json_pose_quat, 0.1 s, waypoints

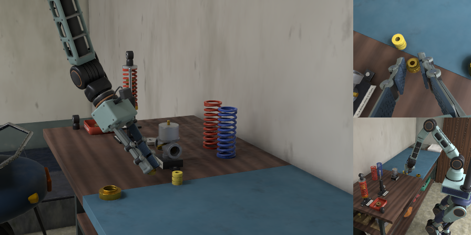R 533 -104 50, 42 -50 -75, -77 -64 0, 25. Base. Camera 173 -1177 441, 37 90 -24, 93 -37 1
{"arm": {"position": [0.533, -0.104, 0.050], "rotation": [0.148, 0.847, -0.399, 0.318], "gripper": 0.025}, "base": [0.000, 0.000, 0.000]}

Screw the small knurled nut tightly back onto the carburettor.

{"arm": {"position": [0.533, -0.104, 0.053], "rotation": [0.131, 0.861, -0.404, 0.281], "gripper": 0.000}}
